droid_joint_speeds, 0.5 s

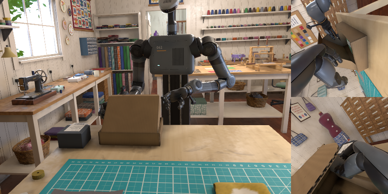R joints -26 11 -10 110 -68 -18 161, 523 -272 114, 88 41 -23, 42 -91 0, 0, tips 17 39 123, 24 54 125, 6 54 124, -13 49 120. L joints -27 32 -43 135 -22 -19 -52, 416 57 133, 95 4 -30, -5 100 -2, 42, tips 17 -17 124, 26 -76 125, 6 -76 125, -15 -76 121. Torso joints 778. Base. Camera 1529 218 470, -93 -26 -24, -26 97 -4

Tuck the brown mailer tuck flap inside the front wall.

[0.00, 0.00, 0.00, 0.00, 0.00, 0.00, 0.00, 1.00, 0.000, 0.000, 0.000, 0.000, 0.000, 0.000, 0.000, 0.000, 0.000, 0.000, 0.000, 0.000, 0.28, -0.34, -0.05, 0.14, 0.06, -0.87, 0.17, 0.56, 0.000, 0.000, 0.000, 0.000, 0.000, 0.000, 0.000, 0.000, 0.000, 0.000, 0.000, 0.000, 0.000, 0.000, 0.000, 0.000]
